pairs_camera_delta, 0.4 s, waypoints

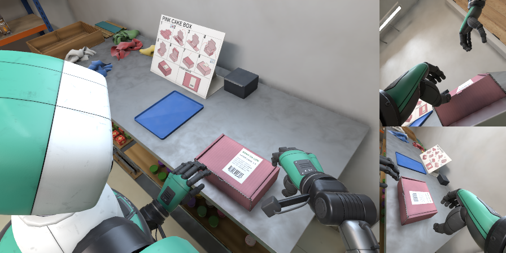R 226 124 583, 8 45 89, -10 -88 46, 57, tips 15 11 125, 21 83 126, 4 83 126, -12 84 122, -28 86 109. L 39 154 686, 72 -18 67, -23 85 47, 41, tips 15 -19 125, 21 -75 126, 4 -75 125, -12 -75 122, -27 -77 110. Base. Camera 1510, -10 -70 -71

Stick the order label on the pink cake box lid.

R: position x=+4 y=+2 z=-4 rotation rx=+0.3 ry=-0.7 rz=-0.7 grip=+1 thumb thumb_x=+0 thumb_y=+0 thumb_z=+0 index index_x=+1 index_y=+0 index_z=+0 middle middle_x=+0 middle_y=+0 middle_z=+0 ring ring_x=+0 ring_y=+0 ring_z=+0 | L: position x=+0 y=+0 z=+1 rotation rx=-0.1 ry=+0.0 rz=+0.0 grip=-1 thumb thumb_x=+0 thumb_y=+0 thumb_z=+0 index index_x=+0 index_y=+0 index_z=+0 middle middle_x=+0 middle_y=+0 middle_z=+0 ring ring_x=+0 ring_y=+0 ring_z=+0 little little_x=+0 little_y=+0 little_z=+0 | base forward=+0 left=+0 turn_left=+0.0
